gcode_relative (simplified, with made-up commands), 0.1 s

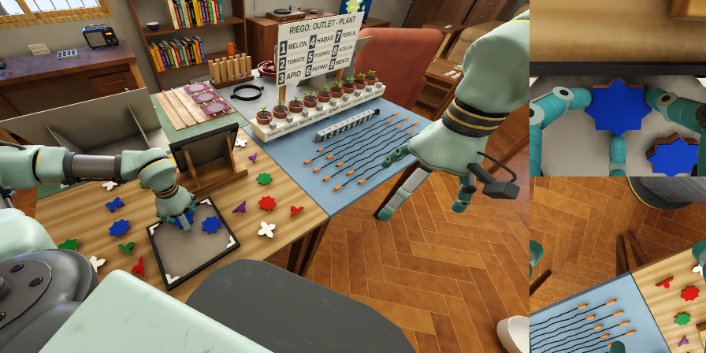R 433 -128 287, 0 0 -100, 0 100 0, 142, tips 0 -82 147, 71 41 147, -71 41 147. L 314 402 25, 1 1 -100, 100 -4 1, 57, tips 0 38 147, 32 -18 147, -31 -18 147. Base. Head 23 47. Camera 98 33 600, 62 26 -74, 39 -92 0

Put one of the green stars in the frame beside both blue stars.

T2 G91 G1 X0.5 Y4.1 Z6.7 A0.0 B0.0 C0.8 S67.3
